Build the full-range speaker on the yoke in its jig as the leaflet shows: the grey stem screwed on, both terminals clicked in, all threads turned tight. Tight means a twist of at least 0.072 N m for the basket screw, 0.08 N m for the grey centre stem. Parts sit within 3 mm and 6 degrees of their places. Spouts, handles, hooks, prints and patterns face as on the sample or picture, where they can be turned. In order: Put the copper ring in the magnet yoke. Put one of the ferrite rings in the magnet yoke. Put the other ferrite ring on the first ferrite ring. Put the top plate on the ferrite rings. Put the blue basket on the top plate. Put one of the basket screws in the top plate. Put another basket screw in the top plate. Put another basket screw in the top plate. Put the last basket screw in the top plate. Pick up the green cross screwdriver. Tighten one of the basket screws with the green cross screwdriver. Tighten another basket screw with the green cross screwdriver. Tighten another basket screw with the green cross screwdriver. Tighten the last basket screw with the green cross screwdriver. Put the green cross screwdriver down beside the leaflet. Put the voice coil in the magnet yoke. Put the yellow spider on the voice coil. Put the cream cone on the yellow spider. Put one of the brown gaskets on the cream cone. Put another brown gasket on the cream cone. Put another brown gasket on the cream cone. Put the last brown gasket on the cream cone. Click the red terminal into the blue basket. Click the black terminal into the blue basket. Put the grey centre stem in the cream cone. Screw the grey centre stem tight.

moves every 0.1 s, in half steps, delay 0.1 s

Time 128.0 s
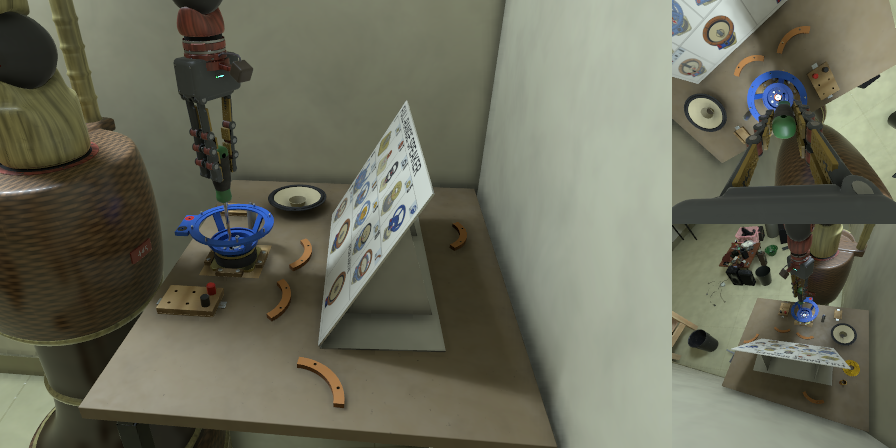C529 R453583447500600500441500419031e386436466

R496500499500550498500
R496500497500600498500
R496502497500626498500
R499502496502628500500
R497502495502630500500
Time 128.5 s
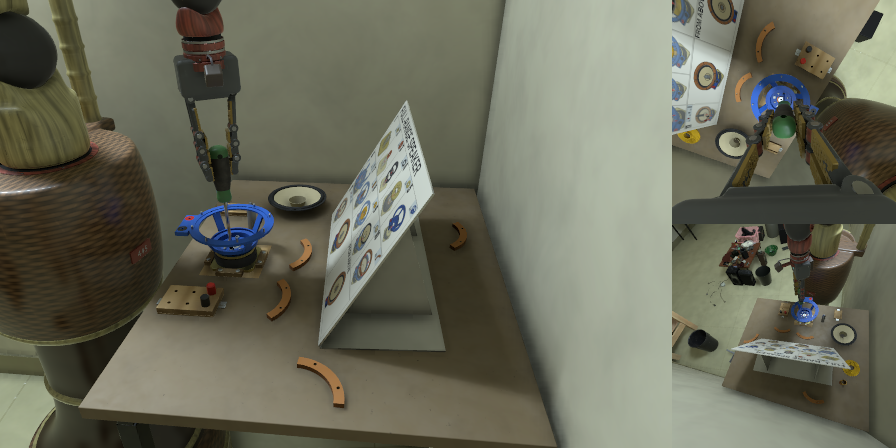C529 R453583446500600500402500482031e386436465

R496502497502630498500
R494502499500630498500
R494502499500630498500
R494502497502630498500
R496502497502630498500
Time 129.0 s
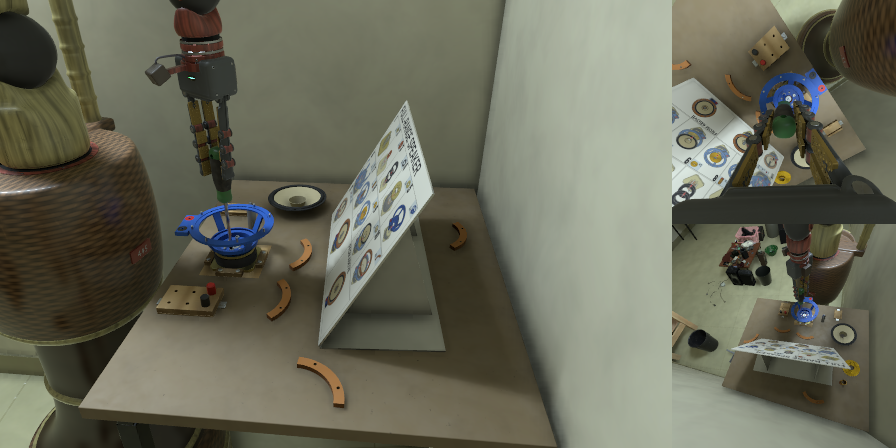C529 R453583446500600501442500581031e386436465

R496502499502630498500
R496502501500628498500
R496502501500628498500
R496502499502630498500
R496502499502630498500
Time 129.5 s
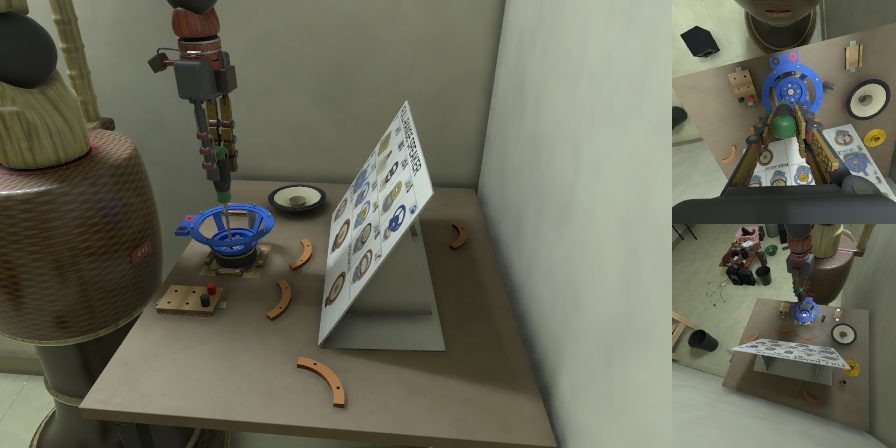C529 R452583447501600500548499588031e385436466

R498500500502630498500
R498502502500630500500
R498502500502630500500
R498502500502630498500
R498502500502630498500
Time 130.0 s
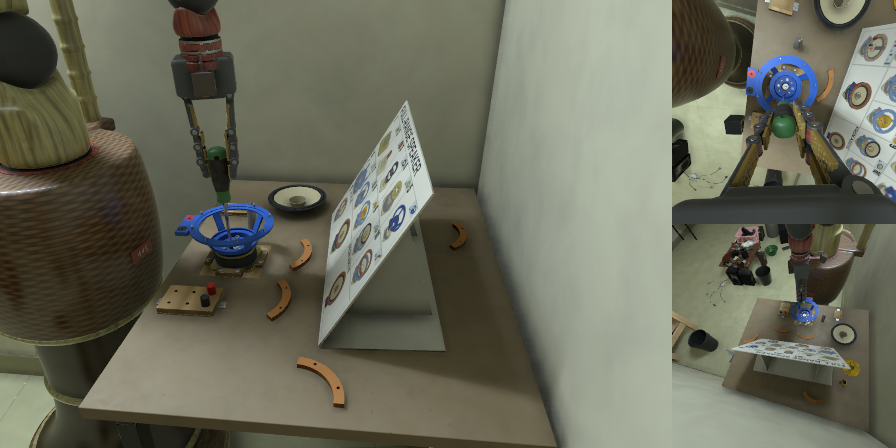C529 R452583447501600500600499494031e385436466

R500502500500628500500
R500500500500620500500
R498492500500580500500
R496486499500526498500
R496486497500458498500
